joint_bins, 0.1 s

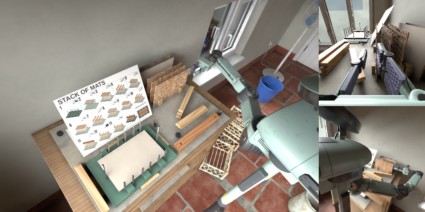R joints 48 78 -72 53 -21 107 -82, 770 -33 146, -31 95 -5, 95 31 -2, 21. Torso joints 618. Base. Camera 63 650 891, 54 -36 -76, -45 -89 11

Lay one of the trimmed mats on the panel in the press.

129 127 129 131 128 123 128 45 128 128 128 128
